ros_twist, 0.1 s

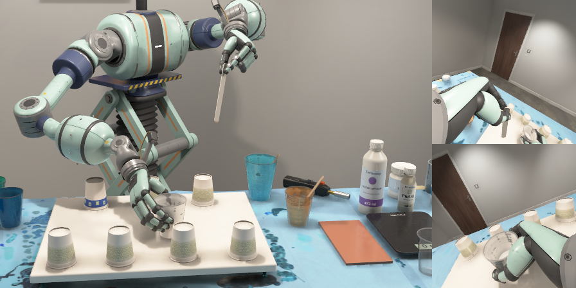R 664 -533 853, 75 30 -59, 37 -93 0, 57, tips 15 12 124, 21 84 125, 4 85 125, -13 81 121. L 624 -287 1147, -1 -77 -64, -100 2 -1, 0, tips 16 -38 124, 18 -50 125, 6 -45 62, -10 -43 56. Camera 1502 -1461 1418, -58 75 -30, 79 62 1

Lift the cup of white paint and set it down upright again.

right_twist: {linear: {x: 0.000, y: 0.000, z: 0.000}, angular: {x: 0.00, y: 0.00, z: 0.00}}
right_gripper: {position: 0.041}
right_thumb: {thumb_x: 0.001, thumb_y: 0.011, thumb_z: -0.004}
right_index: {index_x: 0.000, index_y: 0.000, index_z: 0.000}
right_middle: {middle_x: 0.000, middle_y: -0.011, middle_z: 0.001}
right_ring: {ring_x: 0.000, ring_y: 0.000, ring_z: 0.000}
left_twist: {linear: {x: 0.000, y: 0.000, z: 0.000}, angular: {x: 0.00, y: 0.00, z: 0.00}}
left_gripper: {position: 0.000}
left_thumb: {thumb_x: 0.000, thumb_y: 0.000, thumb_z: 0.000}
left_index: {index_x: 0.000, index_y: 0.000, index_z: 0.000}
left_middle: {middle_x: 0.000, middle_y: 0.000, middle_z: 0.000}
left_ring: {ring_x: 0.000, ring_y: 0.000, ring_z: 0.000}
